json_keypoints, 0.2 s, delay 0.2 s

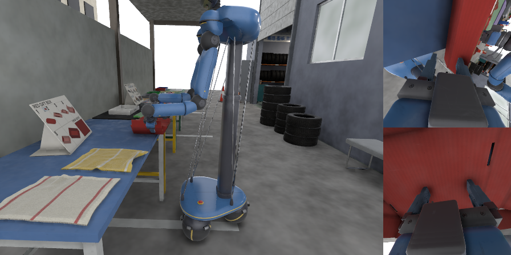R 461 -75 815, 1 0 -100, 2 -100 0, 94. L 421 194 876, 0 -77 -64, -6 -63 77, 50. Base. Camera 195 1505 1232, -2 -97 -26, -100 1 3
{"right": {"points": [460.4, -75.1, 934.8, 460.4, -18.4, 814.8, 462.3, -131.9, 814.8]}, "left": {"points": [421.7, 286.9, 952.2, 419.5, 172.2, 902.7, 423.4, 216.3, 849.1]}, "base": [0.0, 0.0, 0.000]}

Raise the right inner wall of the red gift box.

{"right": {"points": [458.6, -75.3, 921.6, 457.0, -19.3, 801.1, 460.5, -133.2, 802.0]}, "left": {"points": [449.7, 265.2, 946.8, 446.0, 145.5, 911.3, 448.2, 183.2, 852.6]}, "base": [-0.2, -0.1, 0.000]}
